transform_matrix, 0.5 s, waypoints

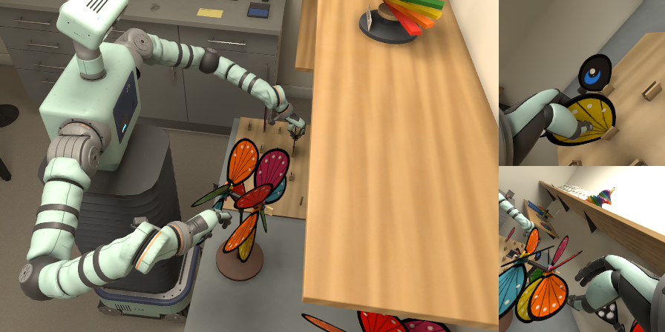R 411 -403 1226, 25 35 -90, 70 58 41, 26, tips 13 20 104, 20 59 106, 5 58 105. L 613 273 869, 1 0 -100, -100 4 -1, 0, tips 13 -33 104, 20 -42 105, 5 -42 105. Base. Camera 507 -881 1994, -4 66 -75, 99 10 3
right matrix: -0.668 0.702 0.248 0.411 0.737 0.579 0.347 -0.403 0.100 0.414 -0.905 1.226; gripper: 0.026; thumb: 0.013 0.020 0.104; index: 0.020 0.059 0.106; middle: 0.005 0.058 0.105
left matrix: -0.038 -0.999 0.012 0.613 -0.999 0.038 0.001 0.273 -0.002 -0.012 -1.000 0.869; gripper: 0.000; thumb: 0.013 -0.033 0.104; index: 0.020 -0.042 0.105; middle: 0.005 -0.042 0.105
base: 0.000 0.000 0.000

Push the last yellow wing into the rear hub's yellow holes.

right matrix: -0.668 0.702 0.248 0.411 0.737 0.579 0.347 -0.403 0.100 0.415 -0.904 1.227; index: 0.020 0.058 0.105
left matrix: -0.038 -0.999 0.011 0.613 -0.999 0.038 0.001 0.274 -0.001 -0.011 -1.000 0.936; gripper: 0.001; thumb: 0.023 -0.080 0.061; index: 0.010 -0.014 0.086; middle: 0.001 -0.016 0.084
